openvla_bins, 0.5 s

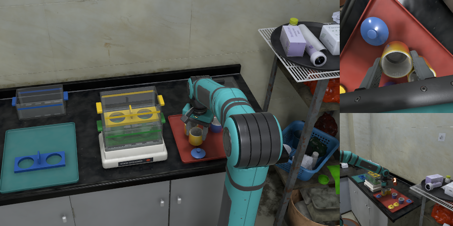R 102 82 1622, -2 76 64, -90 -29 31, 55. Base. Camera 1893, 2 -76 -65

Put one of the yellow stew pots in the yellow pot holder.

126 58 68 128 144 141 103 128 128 128
